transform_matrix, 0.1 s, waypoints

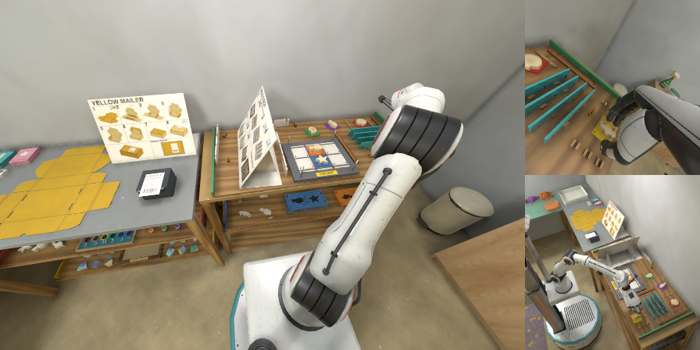R 540 -566 104, 1 2 -100, 9 -100 -2, 42, tips 22 35 176, 34 98 178, 9 99 178, -14 57 94, -30 56 85. Base. Camera 17 142 652, 64 -10 -77, -16 -99 0
matrix: 0.995 0.094 0.013 0.540 0.094 -0.995 0.017 -0.566 0.014 -0.016 -1.000 0.104; gripper: 0.042; thumb: 0.022 0.035 0.176; index: 0.034 0.098 0.178; middle: 0.009 0.099 0.178; ring: -0.014 0.057 0.094; little: -0.030 0.056 0.085
base: 0.000 0.000 0.000

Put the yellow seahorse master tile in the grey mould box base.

matrix: 0.995 -0.099 -0.002 0.526 -0.099 -0.995 -0.002 -0.607 -0.001 0.002 -1.000 0.084; gripper: 0.043; ring: -0.014 0.057 0.093
base: 0.000 0.001 0.000
